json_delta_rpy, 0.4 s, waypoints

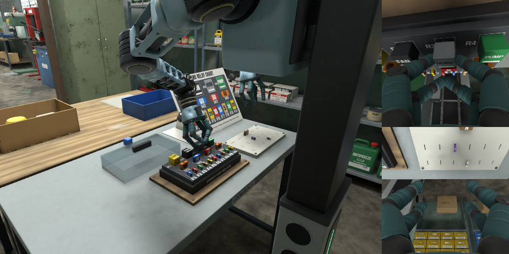R 241 -300 203, -35 1 -94, 0 -100 -1, 59, tips 19 -37 131, 19 38 131, -19 38 131, -19 -38 131. L 291 -28 95, -52 11 -85, -16 -99 -3, 21, tips 18 18 130, 19 -19 131, -19 -5 126, -19 4 126. Base. Camera -220 600 491, 62 -69 -38, -74 -67 0

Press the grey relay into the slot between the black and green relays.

{"right": {"position": {"x": 0.2, "y": 0.0, "z": -0.1}, "thumb": {"thumb_x": 0.0, "thumb_y": -0.2, "thumb_z": 0.0}, "index": {"index_x": 0.0, "index_y": -0.1, "index_z": 0.0}, "middle": {"middle_x": 0.0, "middle_y": -0.1, "middle_z": 0.0}, "ring": {"ring_x": 0.0, "ring_y": 0.4, "ring_z": -0.2}}, "left": {"position": {"x": -0.2, "y": 0.5, "z": -13.1}, "rotation": {"roll": 0.1, "pitch": 0.1, "yaw": 0.0}, "grip": 0.06, "thumb": {"thumb_x": 0.9, "thumb_y": -29.0, "thumb_z": -15.0}, "index": {"index_x": 0.0, "index_y": 43.1, "index_z": -29.1}, "middle": {"middle_x": 0.0, "middle_y": 27.1, "middle_z": -19.8}, "ring": {"ring_x": 0.0, "ring_y": -27.0, "ring_z": -20.5}}, "base": {"forward": -0.1, "left": -0.2, "turn_left": 0.0}}
